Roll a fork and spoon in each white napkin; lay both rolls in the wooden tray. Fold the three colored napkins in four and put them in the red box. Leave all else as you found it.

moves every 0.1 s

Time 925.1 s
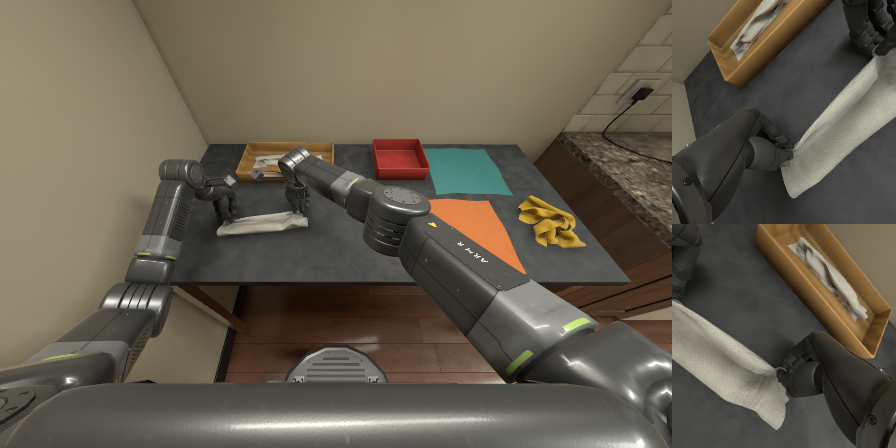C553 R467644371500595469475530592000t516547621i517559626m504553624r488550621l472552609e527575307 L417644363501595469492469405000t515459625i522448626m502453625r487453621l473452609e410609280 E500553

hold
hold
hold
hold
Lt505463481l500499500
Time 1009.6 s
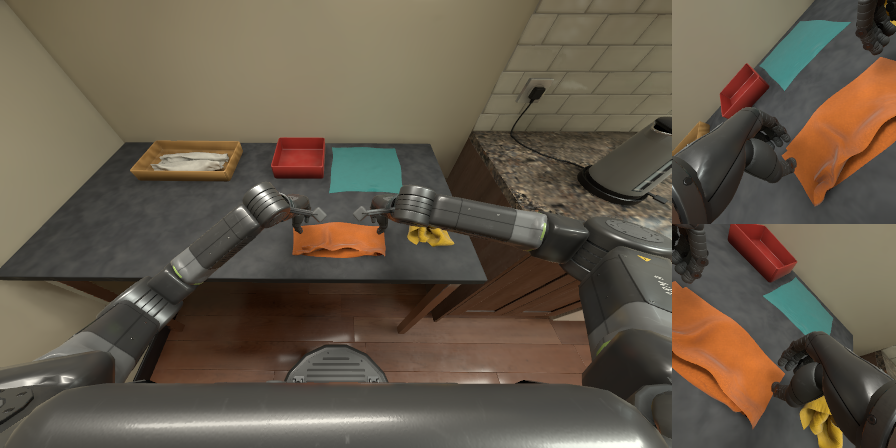C553 R531633348500600500484500599027t515526624i521567625m504568625r487568621l473569609e609579293 L477634349501600500479500402026t515473624i521433625m504433625r487432622l473431610e411610280 E500553

R494522501498499499500 L503520503500496501500
R497513500 L502512501
R499505499
L499499500500500500500
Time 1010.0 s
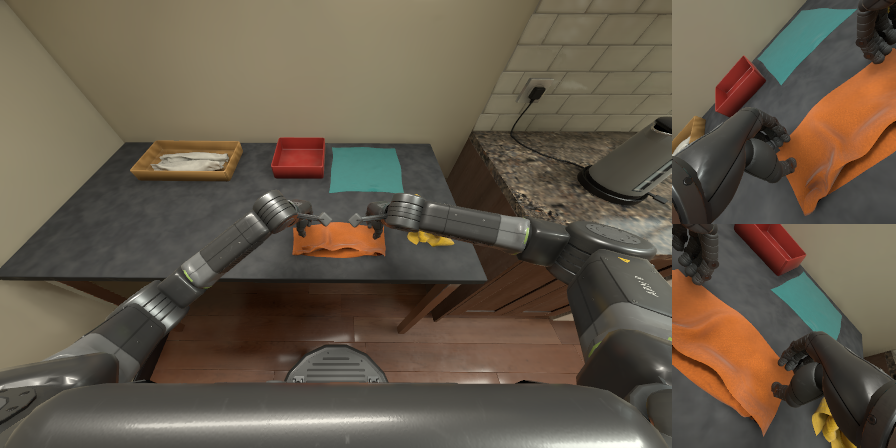C553 R530639348501600498483502599027t515526624i521567625m504568625r487568621l473569609e607582293 L478639350500600500483500402026t515473624i521433625m504433625r487432622l473431610e413612279 E500553

R500499499 L499499499
hold
hold
R500502499 L500502499
R500505499 L500505499
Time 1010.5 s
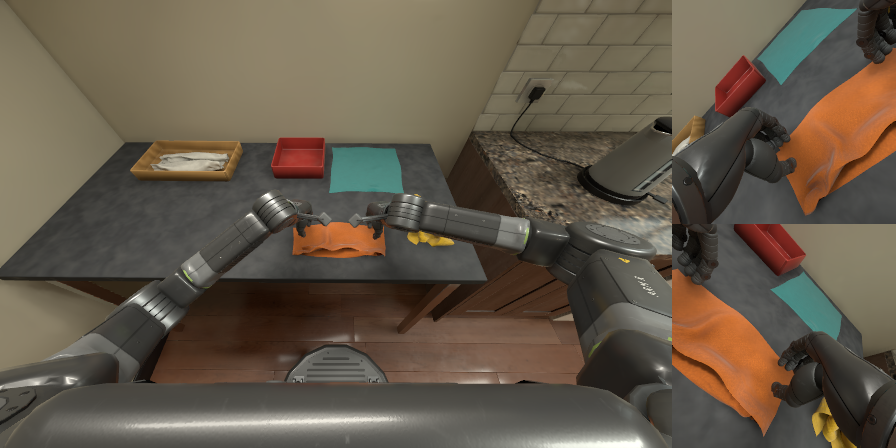C553 R530640348501600498483502599027t515526624i521567625m504568625r487568621l473569609e607582293 L478640350500600499483499402026t515473624i521433625m504433625r487432622l473431610e413612279 E500553

R500507499 L500508499
R499507499 L500508499
R499507499 L500508499
R500507499e499500501 L500507499
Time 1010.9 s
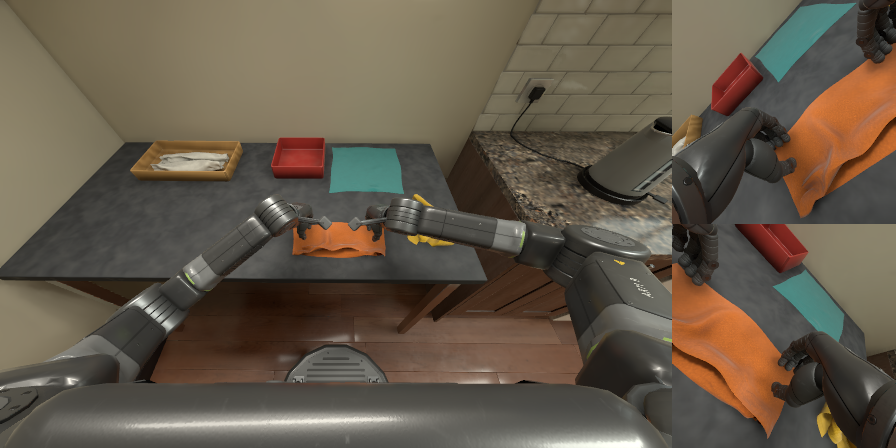C553 R530643348501600498483502599027t515526624i521567625m504568625r487568621l473569609e606583293 L478643350500600499483499402026t515473624i521433625m504433625r487432622l473431610e413613278 E500553

R500504499 L500504499
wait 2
L500499499
hold
R500500499 L500500499
R500502499 L500501499
